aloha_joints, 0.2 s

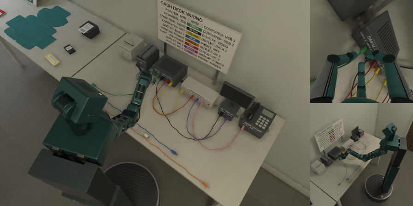R joints 4 35 78 26 -81 68, 716 -28 79, 67 -27 -69, -2 -94 34, 27, tips 0 -21 153, 20 11 153, -18 11 152. Torso joints 594. Base. Camera -212 -349 1292, 50 17 -85, 28 -96 -3
[0.066, 0.619, 1.359, 0.451, -1.407, 1.195, 0.18, 0.000, -0.021, 0.153, 0.020, 0.011, 0.153, -0.018, 0.011, 0.152, 0.594, 0.000, 0.000, 0.000]

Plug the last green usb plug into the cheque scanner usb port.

[0.057, 0.616, 1.387, 0.443, -1.428, 1.215, 0.17, 0.000, -0.021, 0.153, 0.019, 0.011, 0.153, -0.018, 0.011, 0.153, 0.594, 0.000, 0.000, 0.000]
